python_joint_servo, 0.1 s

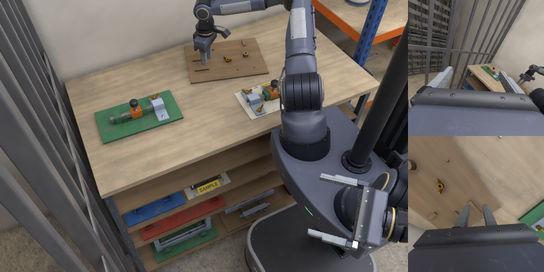R joints -56 -48 -91 89 -65 78 16, 173 -646 77, 1 0 -100, 76 65 0, 31. L joints 35 -29 -9 149 72 76 65, 285 163 312, 69 -72 -7, -68 -67 29, 110. Torso joints 525. Base. Camera 635 415 1003, -24 -59 -77, -90 42 -4
right.servo_j([-0.974, -0.841, -1.594, 1.557, -1.129, 1.357, 0.272])
right.gripper.move(0.031)
left.servo_j([0.614, -0.501, -0.160, 2.601, 1.253, 1.325, 1.131])
left.gripper.move(0.110)
torso.move(0.525)
base.move(0.000, 0.000, 0.000)

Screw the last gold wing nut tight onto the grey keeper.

right.servo_j([-0.844, -0.864, -1.584, 1.557, -1.123, 1.329, 0.218])
left.servo_j([0.614, -0.502, -0.159, 2.601, 1.253, 1.325, 1.132])
